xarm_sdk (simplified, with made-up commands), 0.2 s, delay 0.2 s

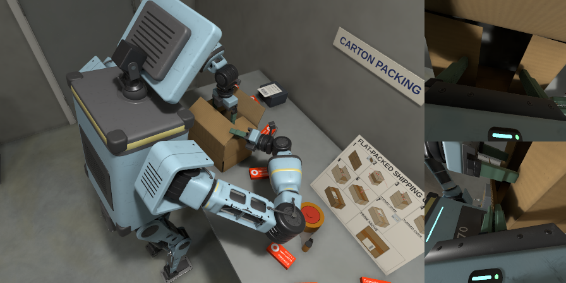R 360 -91 226, -34 93 -16, 49 3 -87, 3. L 405 28 202, 0 0 -100, 1 -100 0, 110. Base. Camera -187 -649 1066, 40 51 -76, 80 -60 2
right.set_servo_cartesian([360.1, -90.8, 225.5, -100.8, -27.8, 25.2])
right.set_gripper_position(19)
left.set_servo_cartesian([405.5, 28.0, 201.5, 179.9, -0.1, 0.7])
left.set_gripper_position(847)
base.move(0.0, 0.0, 0.0)

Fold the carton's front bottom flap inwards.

right.set_servo_cartesian([360.3, -90.9, 219.9, -100.4, -26.0, 24.6])
right.set_gripper_position(6)
left.set_servo_cartesian([405.5, 29.1, 252.4, 180.0, 0.0, -1.0])
left.set_gripper_position(848)
base.move(0.1, 0.0, 0.0)
